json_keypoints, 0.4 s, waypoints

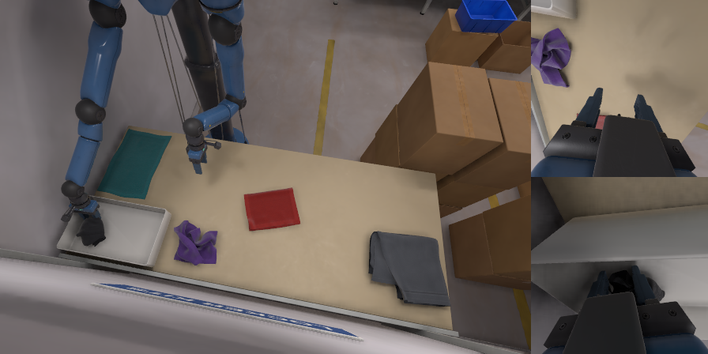R 711 -353 26, 31 -10 -95, -7 99 -13, 44. L 415 123 163, 26 0 -96, -96 0 -26, 58. Base. Camera 876 501 1186, -41 -7 -91, -18 98 0
{"right": {"points": [674.1, -340.6, 139.3, 713.3, -384.7, 30.0, 708.7, -321.4, 21.6]}, "left": {"points": [383.0, 123.2, 278.7, 376.8, 123.2, 152.6, 452.4, 123.3, 173.3]}, "base": [0.0, 0.0, 0.000]}

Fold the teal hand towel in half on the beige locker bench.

{"right": {"points": [671.3, -340.8, 146.9, 710.5, -384.9, 37.7, 705.9, -321.7, 29.2]}, "left": {"points": [383.2, 123.0, 278.6, 377.0, 123.0, 152.5, 452.6, 123.1, 173.1]}}
